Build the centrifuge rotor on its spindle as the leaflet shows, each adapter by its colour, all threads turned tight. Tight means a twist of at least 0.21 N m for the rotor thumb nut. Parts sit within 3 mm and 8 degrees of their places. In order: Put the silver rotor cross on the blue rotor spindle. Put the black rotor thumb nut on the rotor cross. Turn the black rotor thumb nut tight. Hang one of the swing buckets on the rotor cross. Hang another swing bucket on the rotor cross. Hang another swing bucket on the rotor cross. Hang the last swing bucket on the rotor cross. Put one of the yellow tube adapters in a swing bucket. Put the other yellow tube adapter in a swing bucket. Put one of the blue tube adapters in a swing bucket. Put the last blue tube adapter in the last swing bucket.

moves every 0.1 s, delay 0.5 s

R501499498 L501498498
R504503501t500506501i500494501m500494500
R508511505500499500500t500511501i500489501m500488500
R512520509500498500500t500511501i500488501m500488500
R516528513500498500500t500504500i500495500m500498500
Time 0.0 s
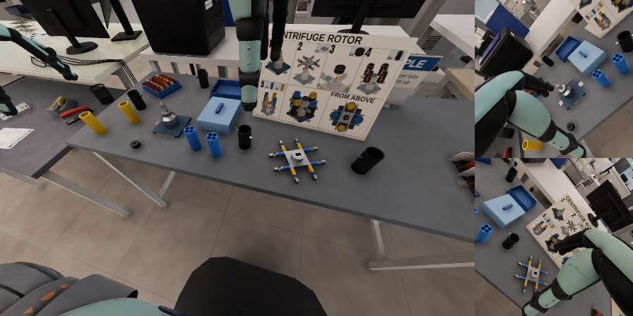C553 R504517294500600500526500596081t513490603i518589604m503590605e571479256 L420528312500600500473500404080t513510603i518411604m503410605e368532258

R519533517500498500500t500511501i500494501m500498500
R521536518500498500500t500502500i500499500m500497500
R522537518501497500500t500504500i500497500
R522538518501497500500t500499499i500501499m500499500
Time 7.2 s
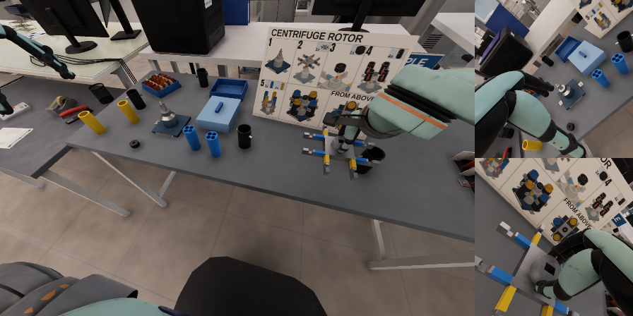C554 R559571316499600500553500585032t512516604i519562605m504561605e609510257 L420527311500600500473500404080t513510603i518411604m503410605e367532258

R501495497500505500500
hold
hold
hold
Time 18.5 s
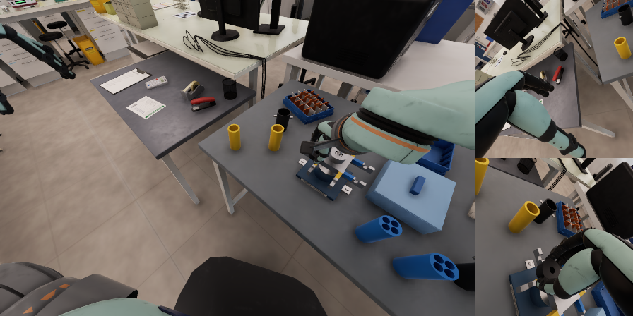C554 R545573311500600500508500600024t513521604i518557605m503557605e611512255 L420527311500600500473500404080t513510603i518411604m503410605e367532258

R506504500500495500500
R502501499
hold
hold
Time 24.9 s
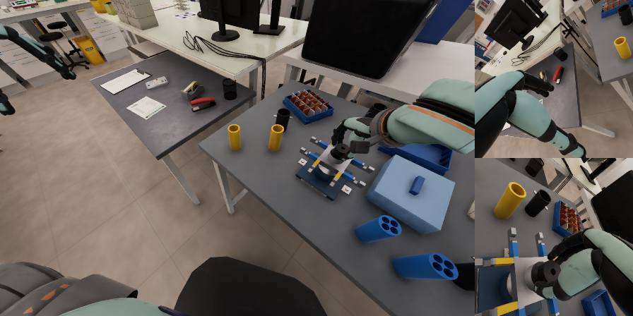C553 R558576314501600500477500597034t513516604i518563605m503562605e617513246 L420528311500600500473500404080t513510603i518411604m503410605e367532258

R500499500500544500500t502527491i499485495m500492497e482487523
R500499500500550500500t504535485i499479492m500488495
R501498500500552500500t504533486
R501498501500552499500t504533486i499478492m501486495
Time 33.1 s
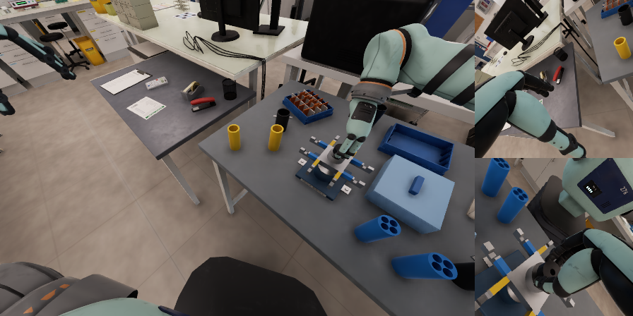C553 R560577314500600499454499411025t517521604i519557605m503559605e601532275 L420528311500600500473500404080t513510603i518411604m503410605e367532258

R501499500501448500500t498499500i500502500
R500498500500448500500e495483494
R500498499500449500500i500499500
R500498499501449500500
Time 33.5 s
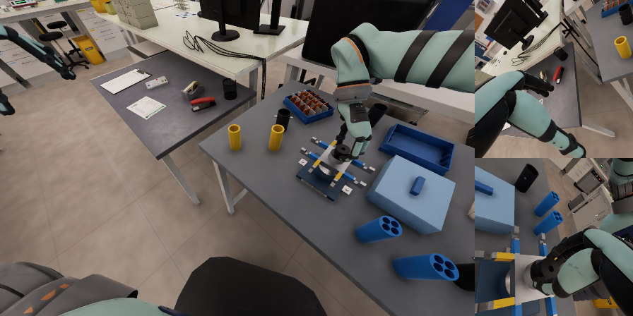C553 R560577315500600500526500404032t515517605i518562605m503563605e589518278 L420528311500600500473500404080t513510603i518411604m503410605e368532258

R500498499501449500500
R499498499500450500500
R499498498500450500500
R500499498500450501500
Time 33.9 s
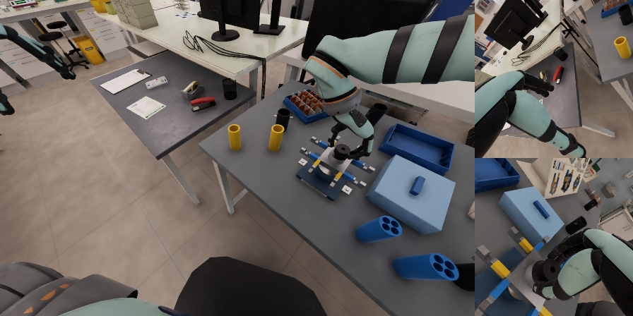C554 R560576315500600500587500452036t513515605i518564605m503563605e587509275 L420527311500600500473500404080t513510603i518411604m503410605e368532258

R500499498500451501500
R500499498500451501500
R500498498500450501500
R501499498500450501500
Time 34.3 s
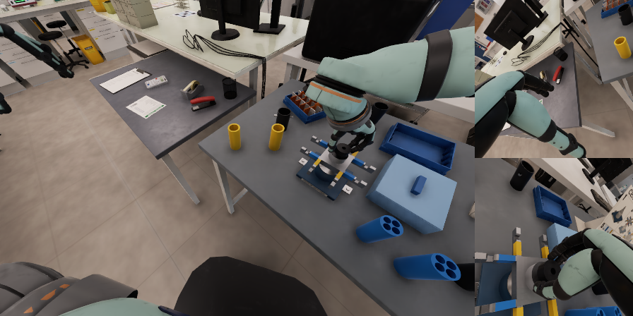C554 R559576315500600500596500528036t513515605i517563605m503563605e594504268 L420527311500600500473500404080t513510603i518411604m503410605e368532258

R501499498500450501500
R502499498500452501500t500503500i500498500m500497500
R502498498500464502500t500505500i500496500m500495500
R502498499500478502500i500496500m500495500
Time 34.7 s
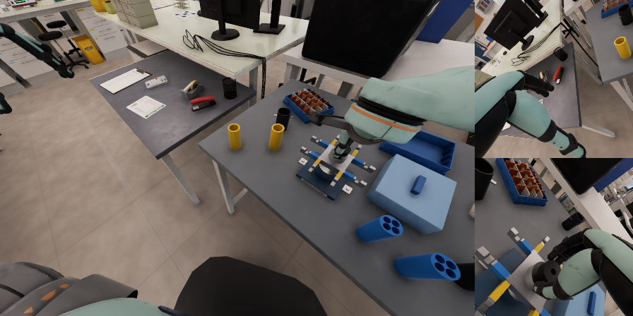C554 R558576315501600500549500587036t513515605i517563605m503563605e608507255 L420527311500600500473500404080t513510603i518411604m503410605e368532258

R501499500500490501500t500505500i500496500m500495500
R501499500500497501500t500499500i500496500m500496500
Rt500507498m500498499
Rt501522494i500489497m500494498
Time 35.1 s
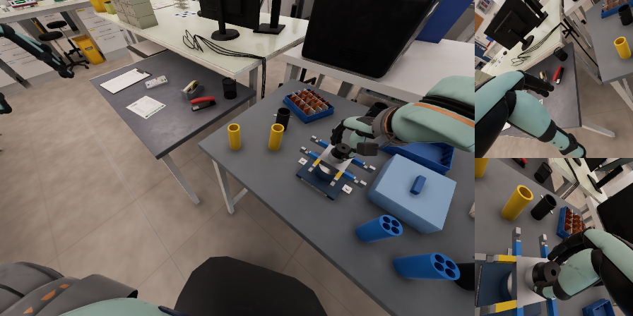C554 R558576314501600500477500597034t513516605i517562605m503562605e618513244 L420527311500600500473500404080t513510603i518411604m503410605e367532258

Rt503534486i500481493m501490495
Rt503536484i499480492m501488495
R500499500500504500500t503535484i499479492m501486495
R500498500500509500500t502533485i498480492
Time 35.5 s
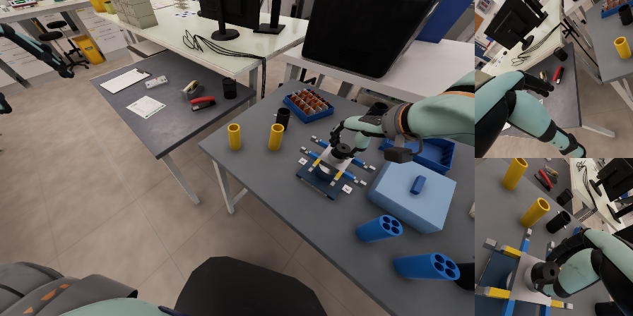C554 R558576314500600500463500593027t514518605i517557605m503558606e619514243 L420527311500600500473500404080t513510603i518411604m503410605e367532258

R501499501500521500500t502531487i499482493m500487495
R501499501500538500500t501526490i499486495m500489496
R501499501500548500500t500520494i500490497m500492498
R501499501500550500500t499518495i500491498m501493498
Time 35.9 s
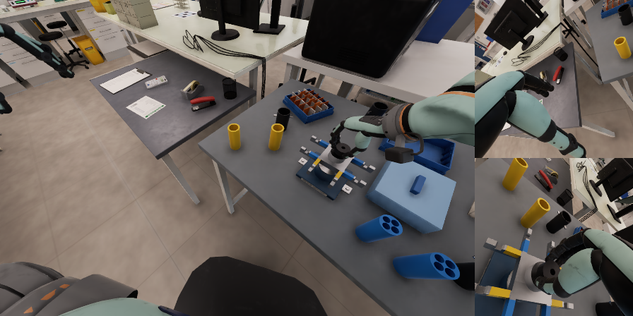C554 R558576314500600500465500594022t514522604i518555605m504558605e619514243 L420527311500600500473500404080t513510603i518411604m503410605e367532259

R501499500500551499500t499515496i499493498m501494498
R501499500500551499500t499513497i499495499m501494498
R502499500500551499500t499512497i499496499m501495498
R502499499500551499500t501512497m501494498
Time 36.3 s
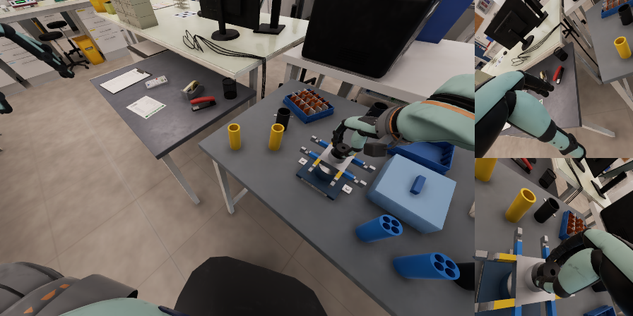C554 R558576315499600500515500599022t514521604i518555605m503557605e614510250 L420527311500600500473500404080t513510603i518411604m503410605e368532258

R502499498500551499500t502515496i499494498
R502499498500551500500t502518495i499491497m500492497
R501499498500551500500t502522493i499488496m500490497
R501499498500551500500t503524492i499486496
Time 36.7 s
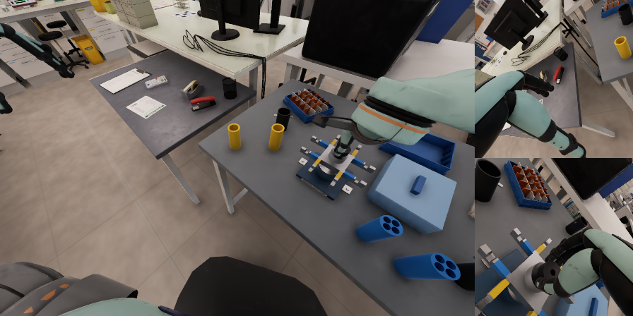C554 R559576315499600500574501567024t512520605i518556605m503558606e600506264 L420527311500600500473500404080t513510603i518411604m503410605e368532258

R501499497500551500500t503525491i499485495m500489496
R500499497499550500500t503524492
R500499497499550500500t502523492i499486495
R499499497500551500500t501521493m501489496
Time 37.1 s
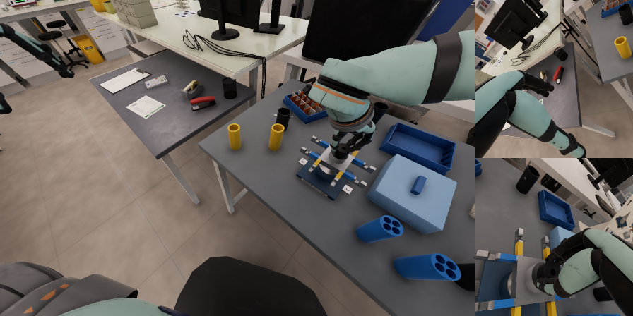C554 R559576315500600501599500485024t512521604i518556605m503559606e588507273 L420527311500600500473500404080t513510603i518411604m503410605e368532258

R499499497500550500500t499519493i499488496
R499499497500550501500t498517494m501490496
R498499497501551501500t498517495m501490497e530539494
R498499498501551501500t498518494
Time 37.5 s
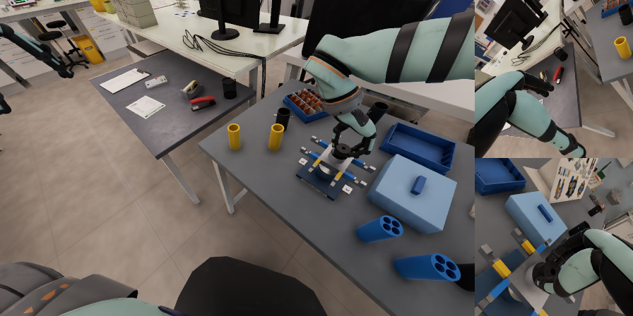C554 R560576315500600500567500426022t515523604i518557605m502559606e586513277 L420527311500600500473500404080t513510603i518411604m503410605e367532258

R499499498500543501500t498521493i500486496
R499499499500530501500
R498499500500514501500t499511497i500493498m501495498
R498499500500498501500t501500500i499501500m501500500
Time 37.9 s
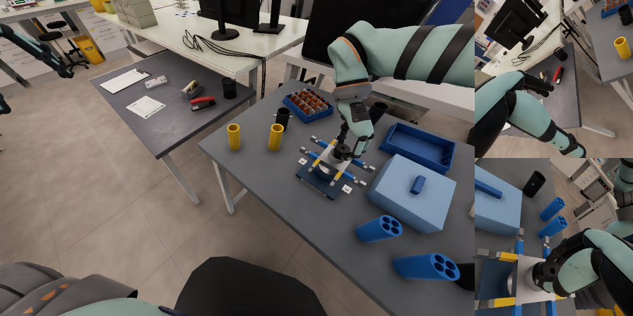C554 R560576314501600500496500400023t516522604i518558605m503558605e596526276 L420527311500600500473500404080t513510603i518411604m503410605e367532258

R498499501501480501500t500499500i499502500m500501500
R499499501501462500500t500499500i499502500m500502500
R500499501501452500500t498498500i499502500m499502500
R500498500500449500500t499498500i499502500m500503500
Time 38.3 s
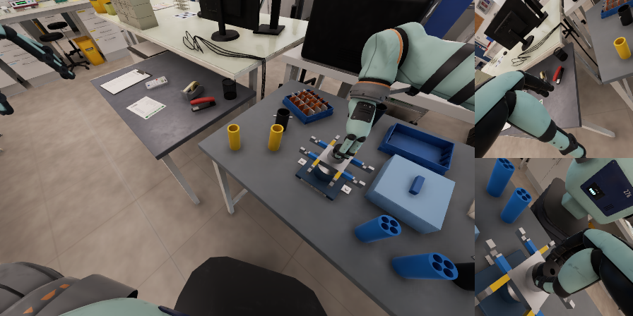C553 R560577314501600500444500417023t515522604i519556605m503558606e604537272 L420527311500600500473500404080t513510603i518411604m503410605e367532258

R501498500500448500500t498495500i500505500m500504500
R501498500501448500500t498496500i500505500
R501498500501448500500t498497500i501504500
R501498500500448500500t498499500i501500500
